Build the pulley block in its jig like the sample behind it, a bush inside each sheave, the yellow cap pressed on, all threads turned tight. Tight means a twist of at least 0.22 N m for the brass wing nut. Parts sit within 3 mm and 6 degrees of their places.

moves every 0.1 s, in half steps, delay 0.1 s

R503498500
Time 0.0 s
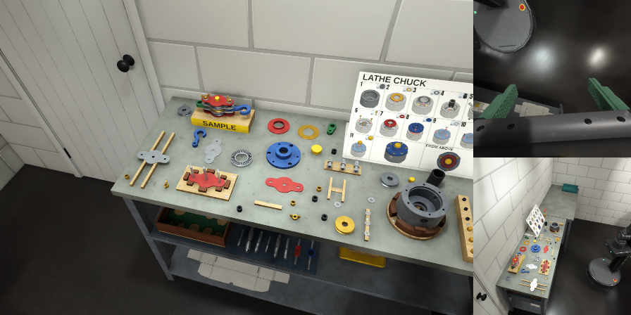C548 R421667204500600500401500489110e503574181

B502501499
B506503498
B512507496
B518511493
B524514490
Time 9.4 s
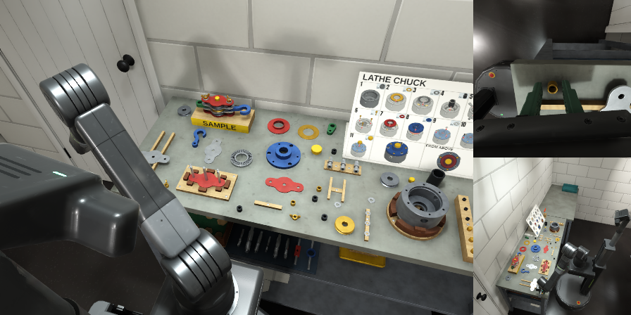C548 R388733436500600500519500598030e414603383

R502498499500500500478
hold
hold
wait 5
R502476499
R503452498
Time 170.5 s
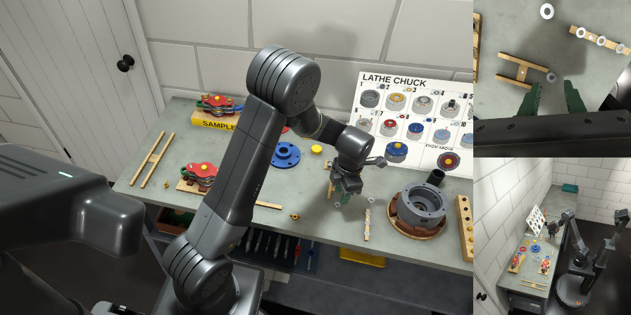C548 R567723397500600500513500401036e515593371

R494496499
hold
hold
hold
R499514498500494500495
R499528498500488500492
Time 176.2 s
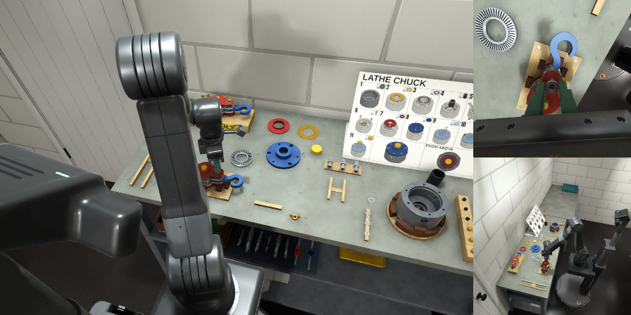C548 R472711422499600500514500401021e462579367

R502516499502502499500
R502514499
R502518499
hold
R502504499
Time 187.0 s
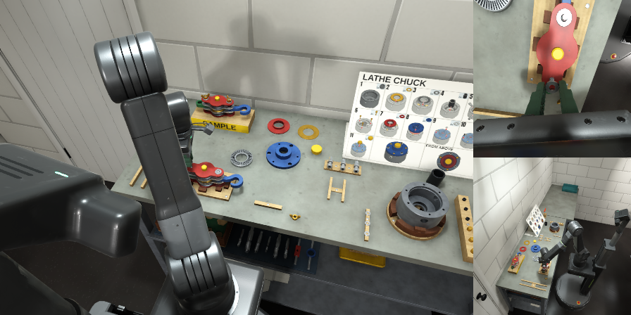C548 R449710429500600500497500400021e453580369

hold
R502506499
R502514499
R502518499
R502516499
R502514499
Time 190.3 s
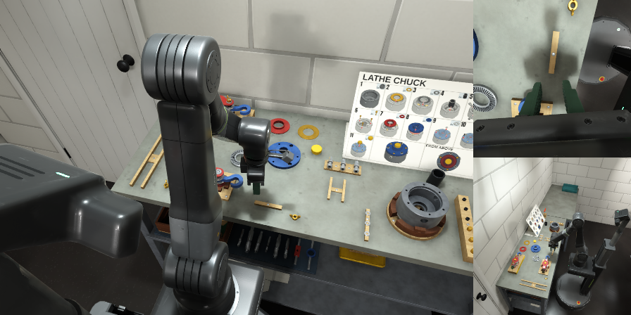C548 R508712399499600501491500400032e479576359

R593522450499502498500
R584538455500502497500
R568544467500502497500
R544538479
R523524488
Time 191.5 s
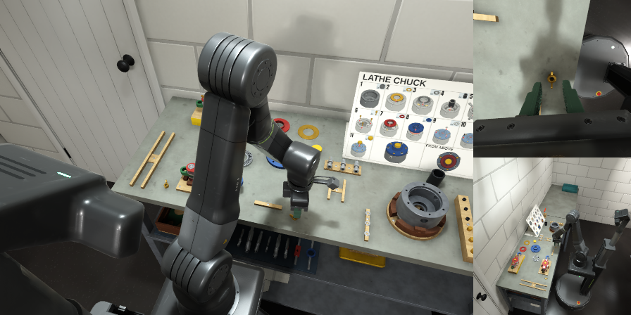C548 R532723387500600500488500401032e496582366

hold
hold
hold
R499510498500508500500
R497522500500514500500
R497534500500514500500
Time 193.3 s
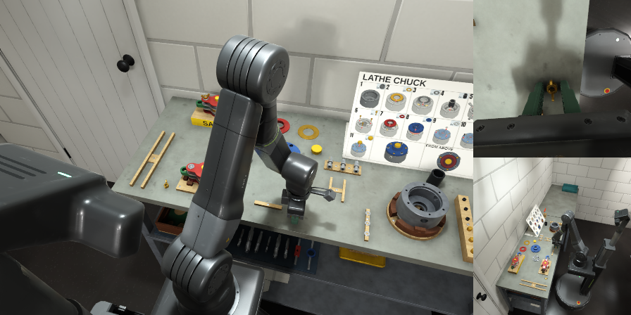C548 R531734387500600500477500403016e502588375

hold
hold
R497474500
R496448501500498500500
R482424509500486500500
R463416520500472500500
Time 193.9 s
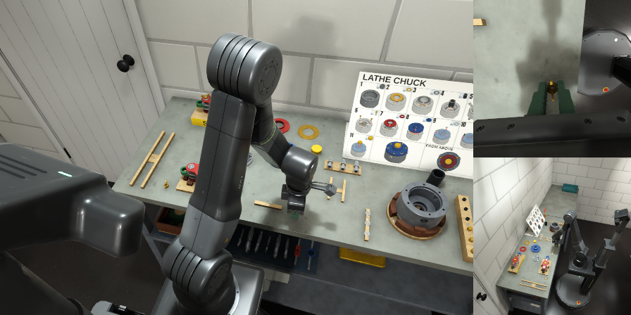C548 R530724388500600500481500402016e495582367

R438428534500452500500
R419450546500436500500
R408470554500428500500
R405480557501426502500
R405486557501424502500
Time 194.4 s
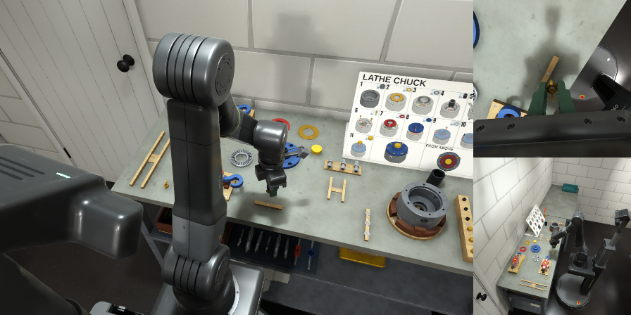C548 R506711402501600500545500411016e477576359

R405486557501424502500
R403486558500424503500
R403488558500424503500
R406496555500426500500
R413502551501432502500
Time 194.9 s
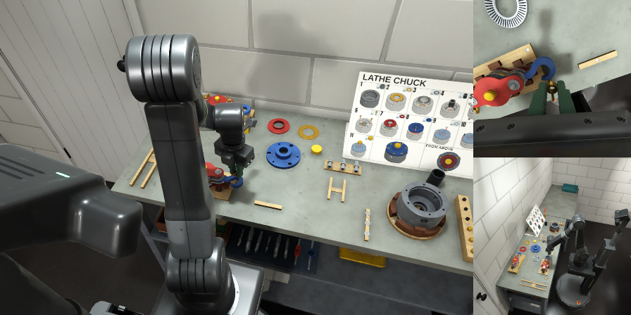C548 R483708416501600500590499456016e467576361

R432506539501446502500
R456508525501464502500
R480506513501482502500
hold
hold
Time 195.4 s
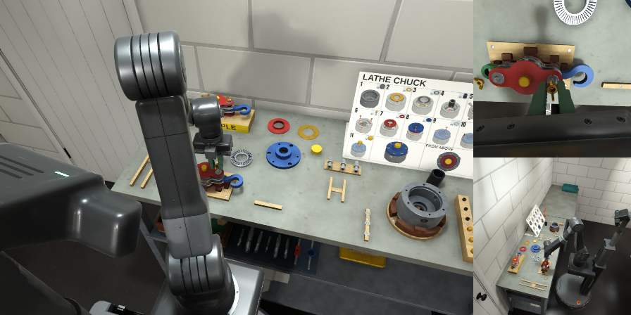C548 R472709422500600501599500484016e462578365

hold
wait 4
R503504498
R503510498
R502512499
R500510500
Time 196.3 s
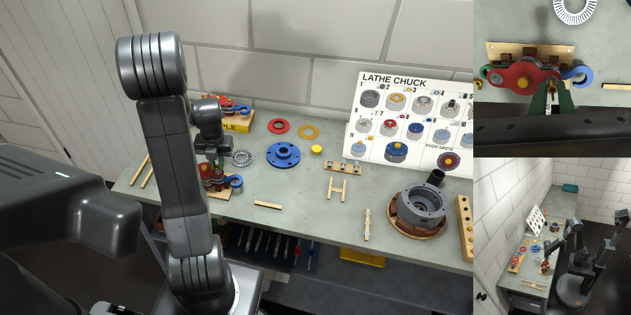C548 R472711422500600501599500484016e462578367

R499508498
R500506497
R500504497
R502504499500508500500
R502502499500550500500
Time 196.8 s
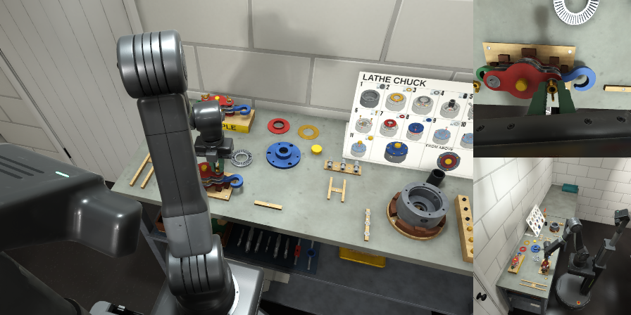C548 R472713422500600501599500483016e462579368

R500502497500594500500
R500502497500614500500
R500502497498618501500
R499502498498620501500
R499500498500620500500
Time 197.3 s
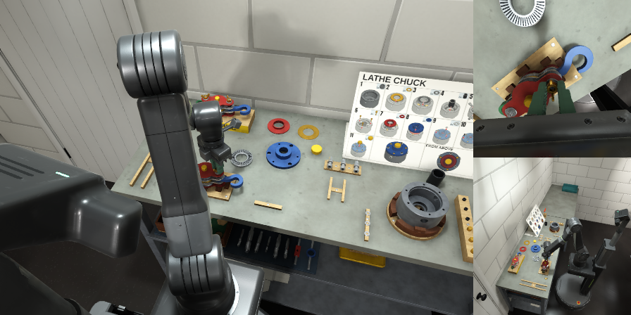C548 R472713422500600500547500412016e462579369

R499500498500620500500
R500500500500620500500
R500500500500618500500
R500500500500618500500
R500500500500618500500
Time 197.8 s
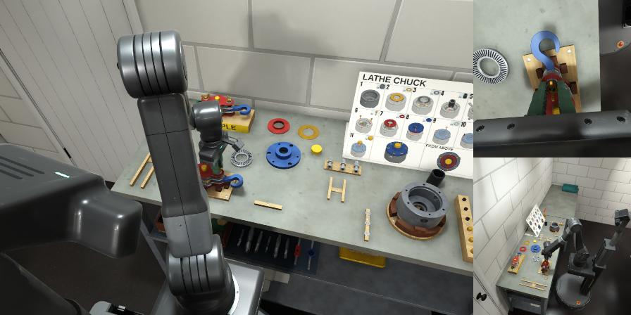C548 R472713422500600500441500420016e462579369

R500500500500618500500
R500500500500618500500
R500500500500620500500
R500500500502620499500
R500500500502618499500
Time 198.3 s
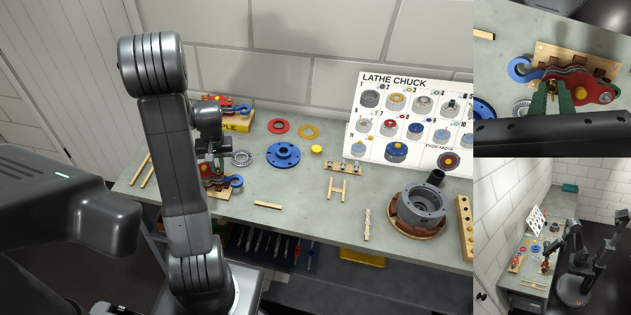C548 R472713422500600499405500530016e462579369

R500500500500618500500
R500500500500618500500
R502500499502618499500
R502500499502618499500
R502500499500618500500
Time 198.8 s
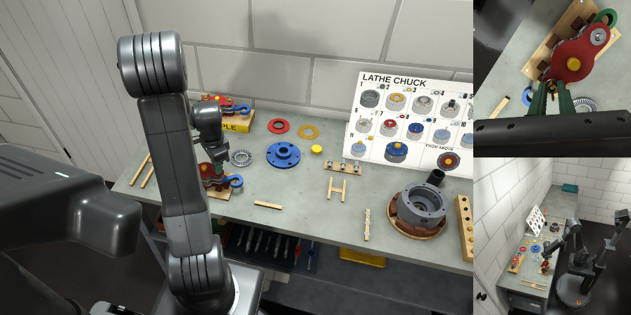C548 R472713422500600500485500599016e462579369

R502500499500618500500
R502500499502618499500
R502500499502620499500
R502500499500620500500
R502500499500610500500
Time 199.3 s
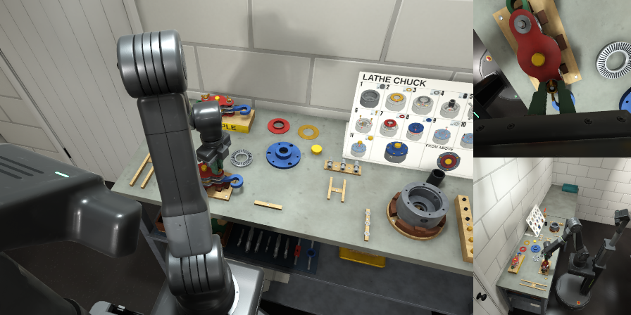C548 R472713422500600500583500556016e462579369

R502500499500568500500
R502500499500524500500
hold
hold
R502500499502500499524
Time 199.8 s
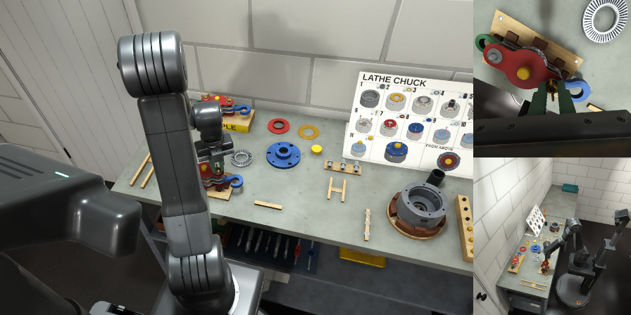C548 R472713422500600500596500529016e462579369

hold
R502500499500500500500
hold
hold
hold
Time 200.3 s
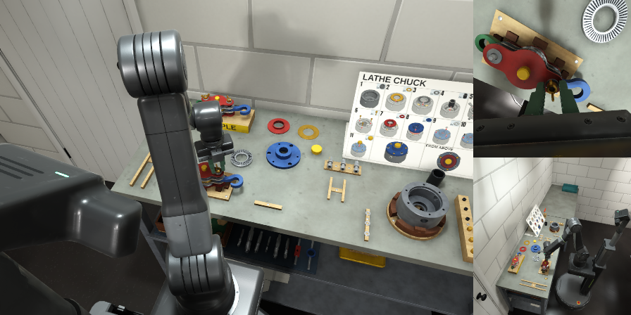C548 R472713422500600500596500529040e462579369

R500498497500492500500
R500498497500450500500
R499498498500406500500
R499498498500386500500
R500498497500382500500
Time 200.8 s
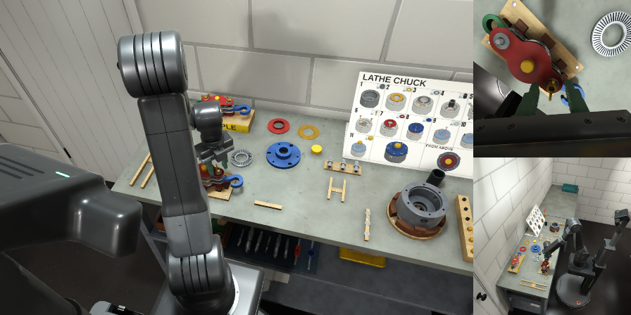C548 R472713422500600500572500570040e462579369

R500500497500382500500
R500500497500382500500
R502500499500382500500
R500498500500382500500
R499498498500380500500
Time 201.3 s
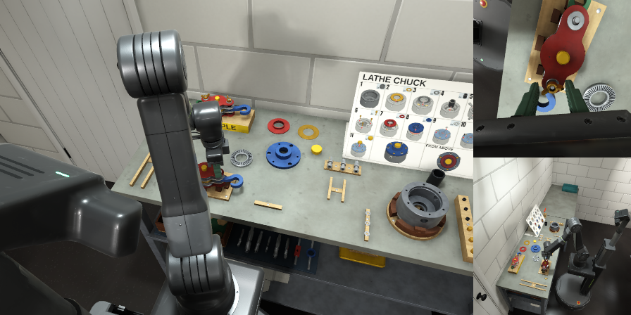C548 R472713422500600500458500591040e462579369

R500498497500380500500
R502500499500382500500
R502500499498382501500
R499498498500382500500
R499498498500382500500
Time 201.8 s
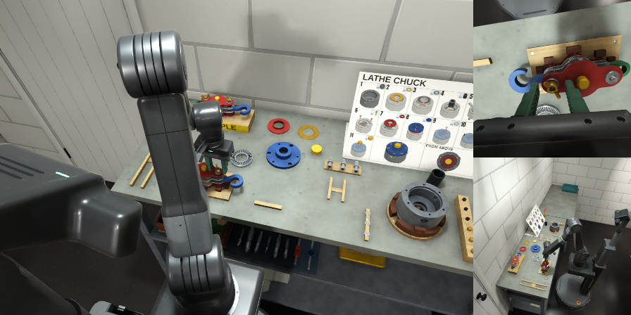C548 R472713422500600500400500501040e462579368

R500498497500382500500
R502500499500382500500
R502500499500382500500
R502498499500382500500
R500498497500382500500
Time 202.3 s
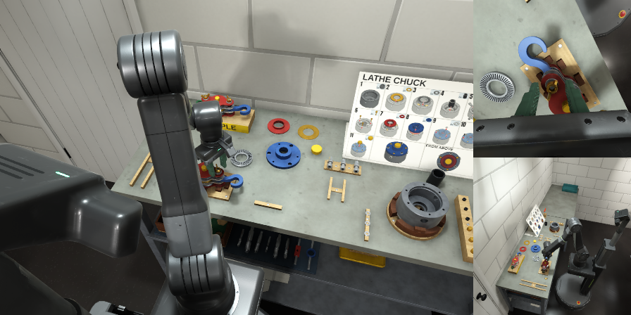C548 R472713422500600500455500411040e462579369

R499500498500382500500
R499500498500382500500
R500498500500380500500
R502498499500380500500
R502498499501382502500
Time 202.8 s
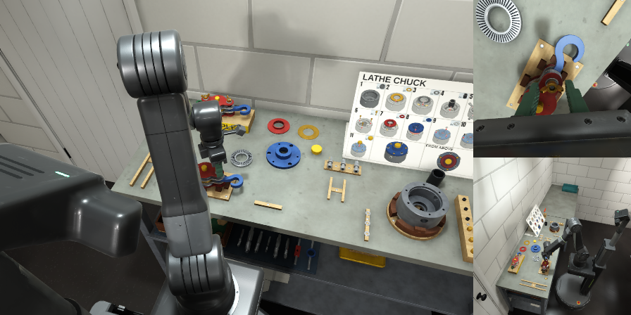C548 R472713422500600500552499415040e462579369

R500500497501382502500
R500500497500390500468
R499498498500432500500
R500498500500476500500
hold
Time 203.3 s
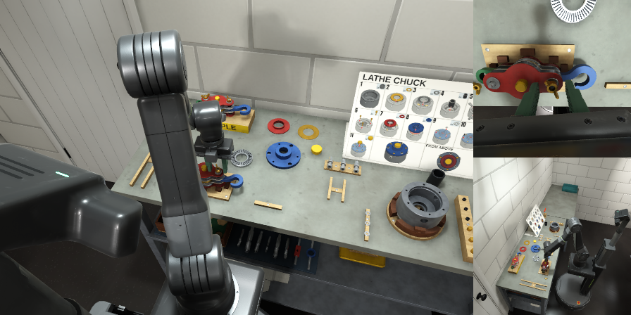C548 R472713422500600500599500484027e462579368

hold
hold
R500500497502508499500
R500500497502550499500
R500500497500596500500
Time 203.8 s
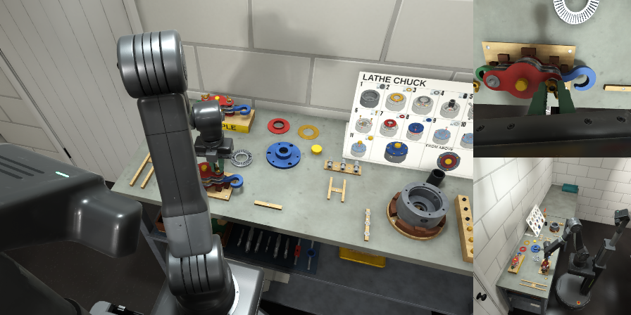C548 R472713422500600500597500477015e462579368

R502500499500616500500
R502500499500618500500
R500500497500618500500
R500500497500618500500
R500500497500618500500
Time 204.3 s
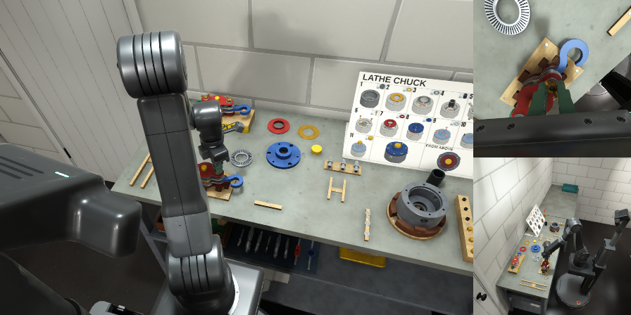C548 R472713422500600500526500403015e462579368

R502500499500618500500
R502500499500620500500
R500500497500620500500
R500500497500618500500
R500500497500618500500
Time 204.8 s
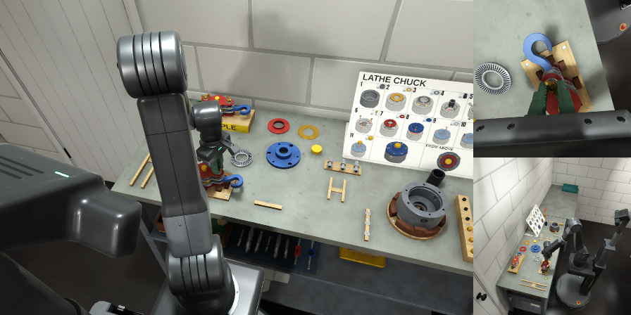C548 R472713422500600500424500435015e462579368

R502500499500618500500
R500500497500618500500
R500500497500620500500
R500500497500620500500
R500500497500618500500
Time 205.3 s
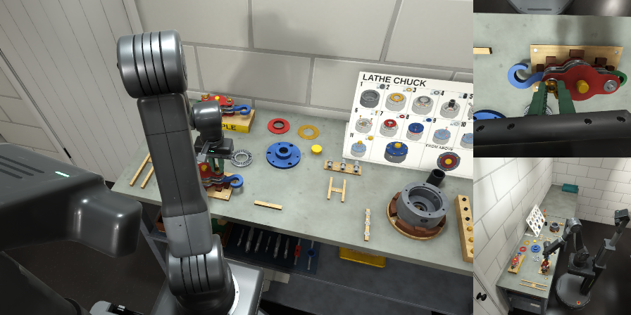C548 R472713422500600500408500540015e462579368

R500500497500618500500
R500500497500620500500
R500500497500620500500
R500500497500618500500
R500500497500618500500
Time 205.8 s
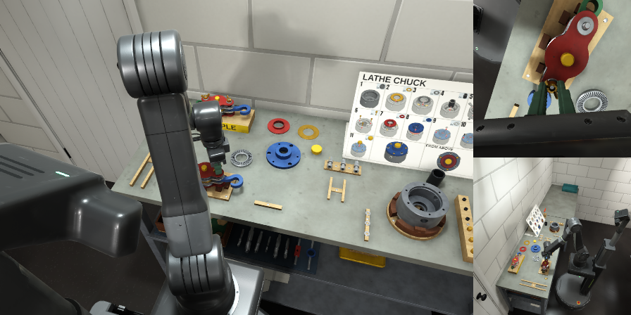C548 R472713422500600500497500600015e462579368

R500500497500618500500
R500500497500618500500
R500500497500620500500
R500500497500612500500
R500500497500568500500
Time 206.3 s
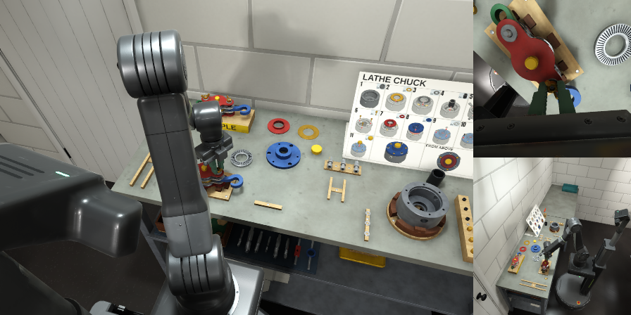C548 R472713422500600500588500547015e462579368

R500500497500524500500
hold
hold
R502500499500500500525
hold
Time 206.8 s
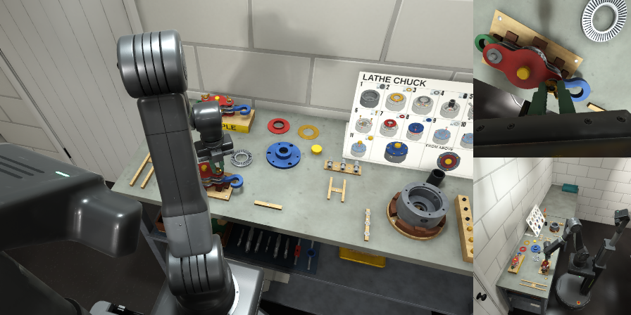C548 R472713422500600500596500528015e462579368

hold
hold
R499498498500492500500
R499498498500450500500
R500500500500406500500
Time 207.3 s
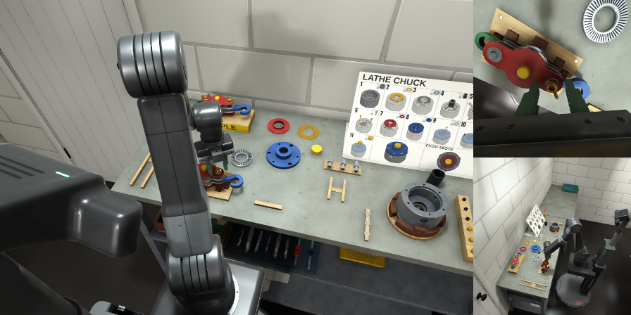C548 R472713422500600500586500552040e462579369

R500500500500386500500
R500498497500382500500
R500498497500380500500
R500500497500382500500
R500500500500382500500
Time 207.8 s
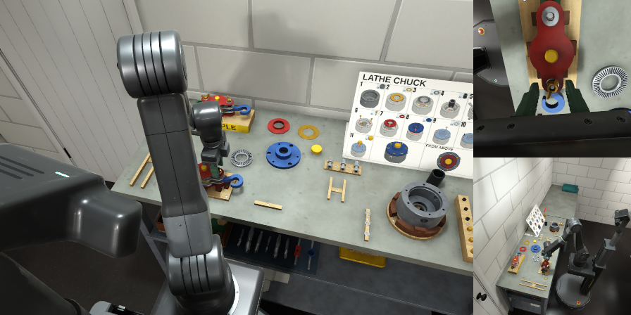C548 R472713422500600500491500600040e462579369

R500498500500382500500
R502498499500382500500
R500500497500382500500
R500500497500382500500
R500500497500382500500
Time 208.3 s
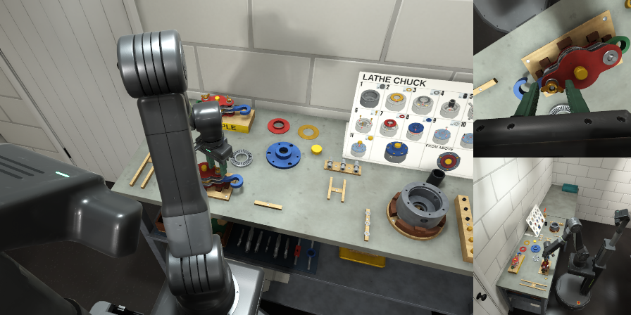C548 R472713422500600500411500546040e462579369

R502498499500382500500
R500498500500380500500
R500500500500380500500
R500500497500382500500
R500498497500382500500
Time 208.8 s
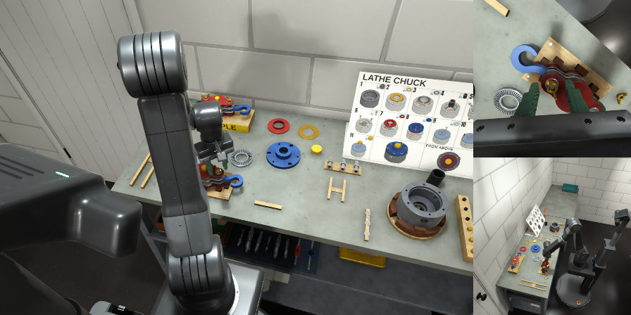C548 R472713422500600500420500439040e462579369

R500498497500382500500
R500500500500382500500
R500500500502382499500
R502500499502382499500
R500498497500382500500
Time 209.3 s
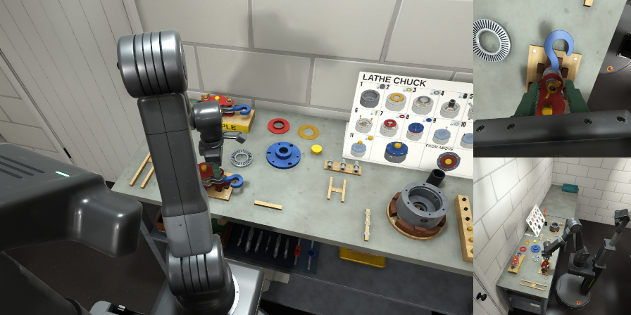C548 R472713422500600500530500405040e462579369

R500498497500382500500
R500498500500382500500
R500500500500382500500
R500500497500390500468
R500500497500430500500
